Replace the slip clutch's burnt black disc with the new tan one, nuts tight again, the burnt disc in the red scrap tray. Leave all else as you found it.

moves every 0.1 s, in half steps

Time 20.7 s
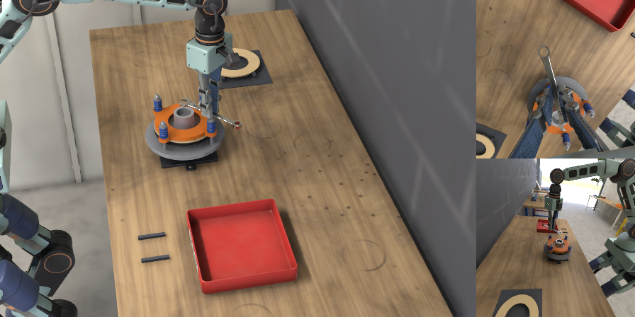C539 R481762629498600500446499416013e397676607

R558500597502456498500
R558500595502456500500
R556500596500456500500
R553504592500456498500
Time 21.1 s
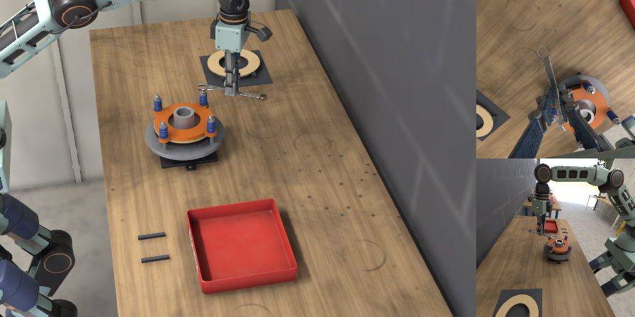C539 R493761650498600500478499403013e411689618

R549508581502458498500
R529520552502474498500
R512534524
R501528506
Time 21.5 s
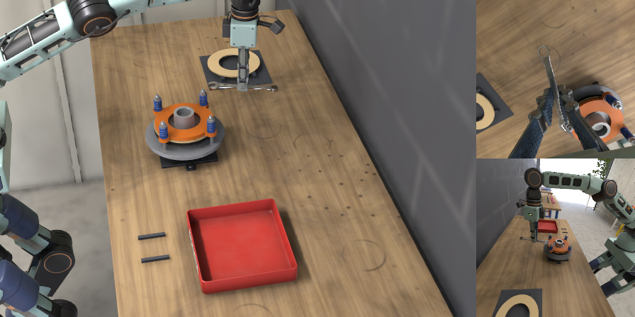C539 R499767660498600500494500400013e418701628

R500520500
R500510498500500500500
hold
hold
hold
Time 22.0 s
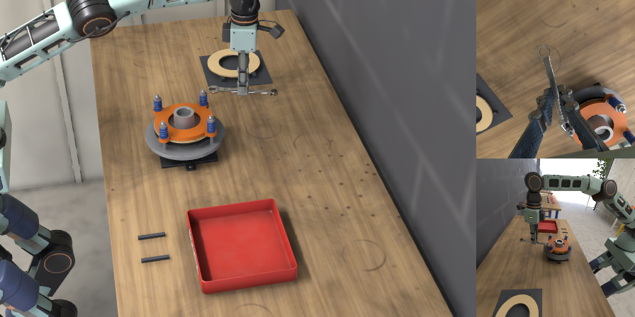C539 R499769660499600500494500400013e418701628

R496498499
R491498497e498492486
R489498498500502500500
R489500498
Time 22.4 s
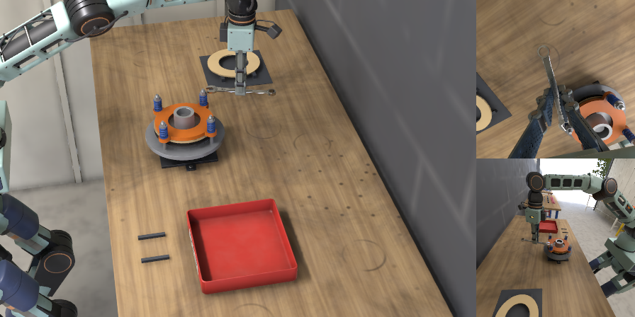C539 R497769660499600500493499400013e418699625

R489500498
R492498499
hold
R496500503
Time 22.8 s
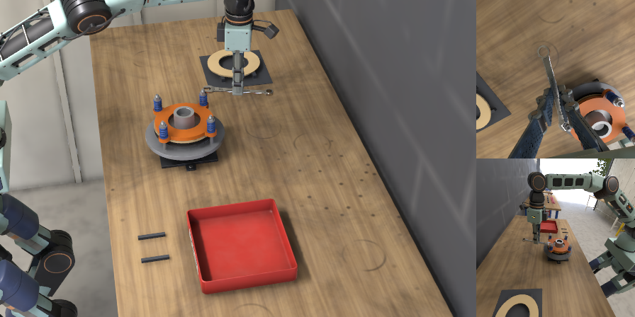C539 R495769660499600500493500400013e417697624

hold
R494500499
R491502497
R489500496502500500500
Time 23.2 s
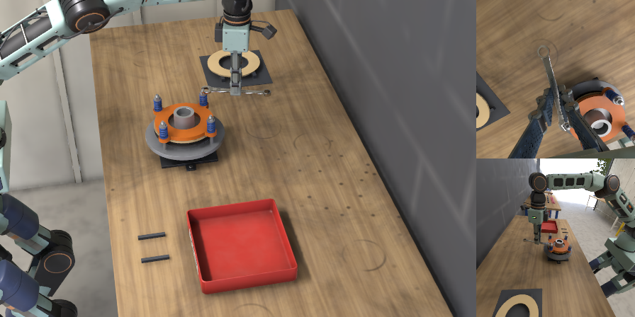C539 R494769659498600500493500400013e416696624

R489502496
R491502497
hold
hold
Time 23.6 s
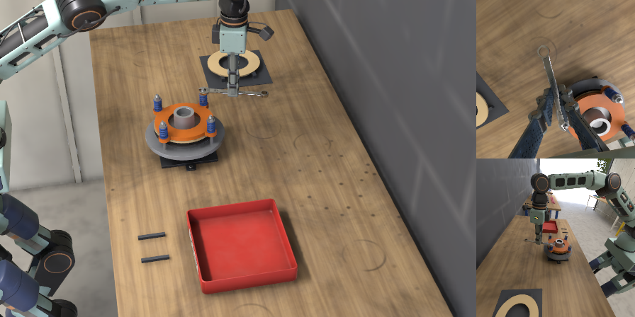C539 R493769659499600500493500400013e414694622

R499498506500496500500
R500498510500490500500
R499500516500484500500
R498500523502478500500
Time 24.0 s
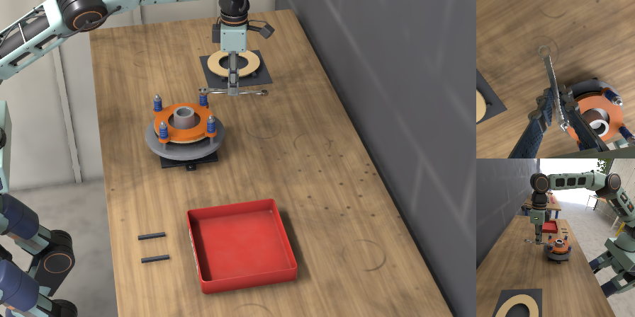C539 R493769660499600499500499400013e415694623

R496500525502476500500
R496500523502480500500
R497500519502486502500
hold
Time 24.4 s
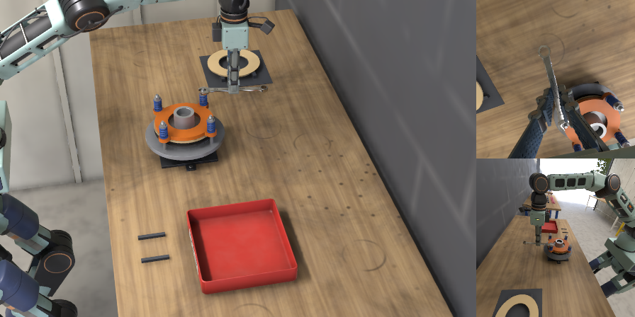C539 R492769662498600498511498401013e415695624

hold
hold
R497498517504490499500
R494498521504480499500
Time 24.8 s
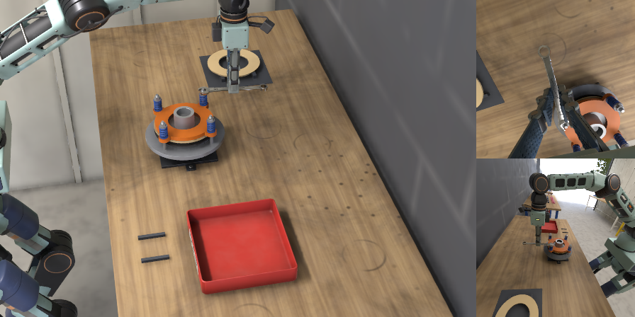C539 R492769663499600499515499401013e415695624

R493498528502468500500
R489500530502460502500
R487500531502456502500
R484500527502456502500
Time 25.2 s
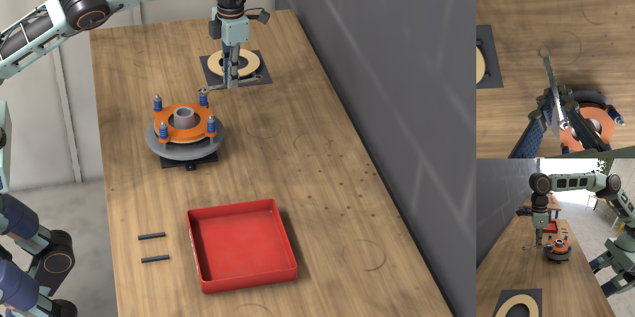C539 R490769668499600499543499410013e415695626

R484500523502458502500
R483500521502462502500
R483500519502464502500
R483500517502464502500
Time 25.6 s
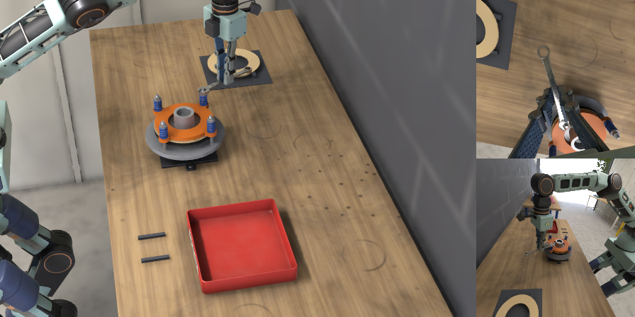C539 R487769673499600499568500427013e415694626

R480498516502464500500
R480500514500464500500e498496490
R480500512500464502500
R480500512500464502500
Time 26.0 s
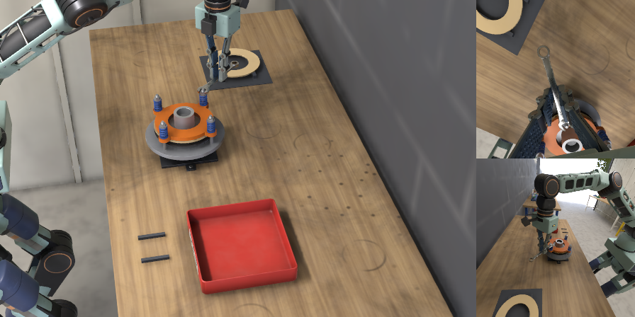C539 R483769676499600499586500449013e414693625

R481498507502470502500
R485498507502476502500
R492500503500488502500
hold
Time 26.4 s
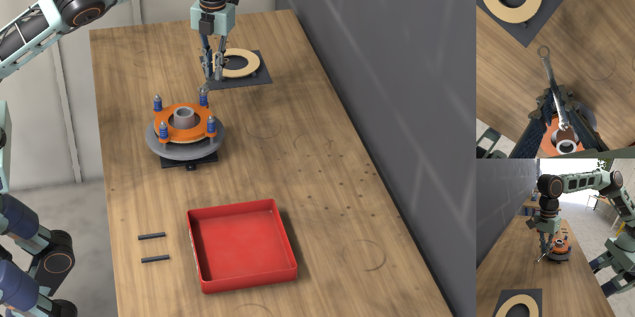C539 R480769677499600499593500462013e413692623

hold
R501498506
R502498514
R504496522500502498500
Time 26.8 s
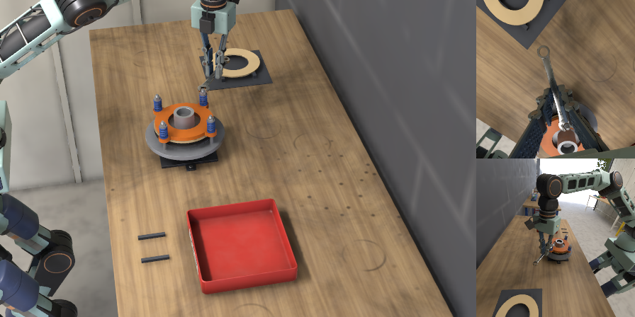C539 R481769679499600499592501462013e413692625

R507490525500504498500
R507470517500506500500
R511456496500512500500
R528466452500536500500
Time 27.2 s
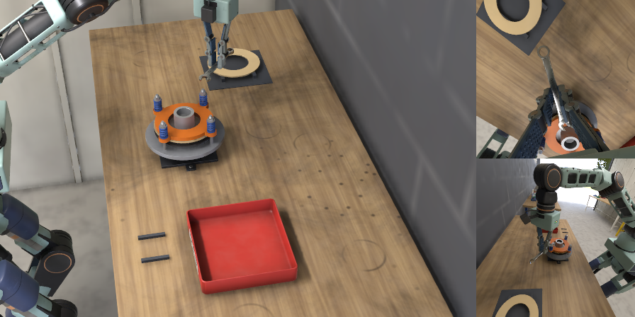C539 R483762680499600499589500454013e413693629

R543486411500562500500
R550498392500576500500
R551500387500578500500
R549500390498576500500e514520467
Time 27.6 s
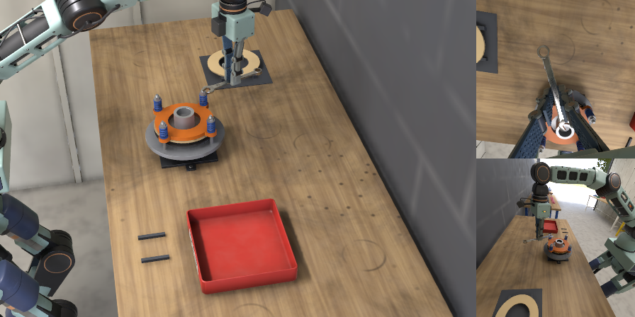C539 R493761657499600500550501414013e414694622

R551500389498578500500e519528470
R550502392498578500500e520534478
R544504405498570498500e521536482
R529520434498546498500e514524485
